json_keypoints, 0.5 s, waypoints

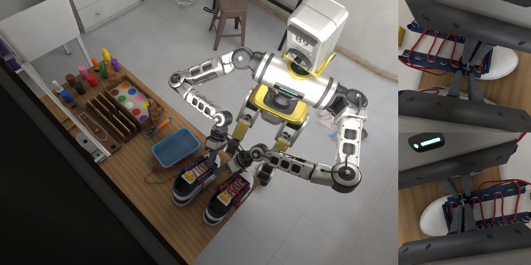R 426 -147 872, 63 15 -77, 78 -17 60, 3. L 440 -108 865, 43 -55 -71, -78 17 -60, 15. Base. Camera 824 -43 1859, -45 -20 -87, -49 87 5
{"right": {"points": [350.8, -164.9, 963.4, 416.8, -145.0, 864.6, 434.9, -148.9, 878.5]}, "left": {"points": [388.1, -42.3, 951.1, 426.6, -105.0, 854.7, 453.9, -110.9, 875.9]}, "base": [0.0, 0.0, 0.000]}

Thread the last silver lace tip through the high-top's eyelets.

{"right": {"points": [351.0, -164.6, 963.2, 418.4, -145.0, 865.3, 433.9, -148.4, 877.4]}, "left": {"points": [388.1, -43.3, 949.9, 431.7, -107.0, 857.5, 448.8, -110.8, 870.8]}}
